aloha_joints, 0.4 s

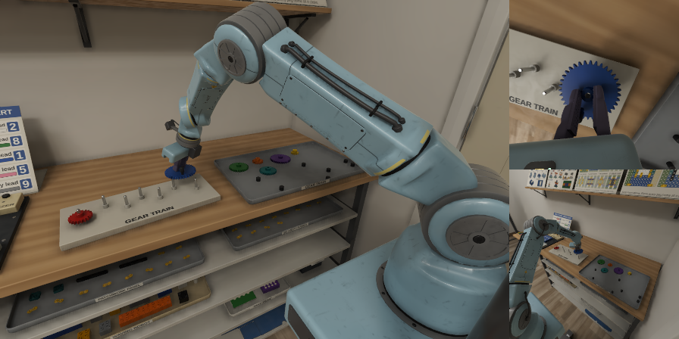R joints -37 55 -28 80 40 40 122, 689 266 95, 32 21 -92, 55 -83 0, 19. Torso joints 523. Camera -67 413 455, 79 -42 -45, -47 -88 1
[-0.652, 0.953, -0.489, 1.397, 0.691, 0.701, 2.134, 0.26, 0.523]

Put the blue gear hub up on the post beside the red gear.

[-0.729, 1.060, -0.464, 1.136, 0.578, 0.849, 2.119, 0.00, 0.523]
